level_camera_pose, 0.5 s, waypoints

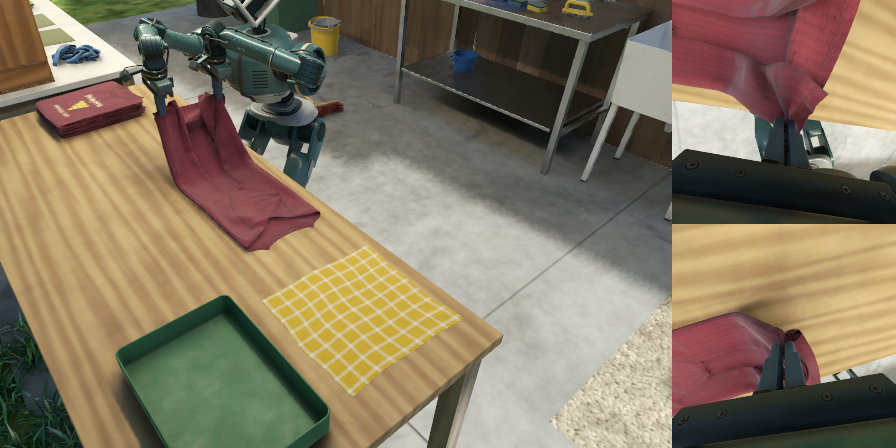R -536 702 1438, -11 98 13, -63 -17 76, 5. L -384 701 1558, -11 99 13, -63 -17 76, 4. Base. Camera 926, 0 62 78, 100 0 0
R366675610489598513437483576005 L404675640489599513437483576004 B500500500

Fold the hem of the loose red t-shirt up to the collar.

R366675609489598513438483576006 L404675640489599513437483576000 B509521500
